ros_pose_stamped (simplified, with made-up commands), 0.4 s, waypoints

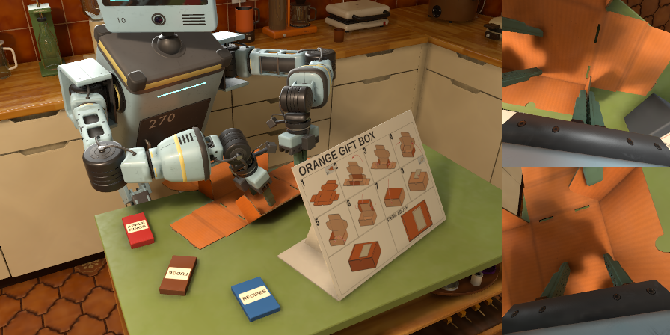R 525 13 18, 0 43 -90, 100 1 0, 64. L 559 127 69, 12 0 -99, -4 100 0, 3. Base. Camera 1362 -689 762, -67 53 -51, 63 77 -2
right_pose: {position: {x: 0.5249, y: 0.0125, z: 0.0176}, orientation: {x: -0.686, y: -0.694, z: -0.154, w: 0.156}}
right_gripper: {position: 0.0638}
left_pose: {position: {x: 0.5593, y: 0.1270, z: 0.0692}, orientation: {x: -0.022, y: 0.998, z: -0.001, w: 0.063}}
left_gripper: {position: 0.0030}
base: {forward: 0.0000, left: 0.0000, turn_left: 0.000}

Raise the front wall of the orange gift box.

right_pose: {position: {x: 0.5266, y: 0.0117, z: -0.0002}, orientation: {x: -0.694, y: -0.689, z: -0.149, w: 0.151}}
right_gripper: {position: 0.0640}
left_pose: {position: {x: 0.5237, y: 0.1251, z: 0.0412}, orientation: {x: -0.015, y: 0.998, z: 0.002, w: 0.066}}
left_gripper: {position: 0.0006}
base: {forward: -0.0001, left: 0.0001, turn_left: 0.000}
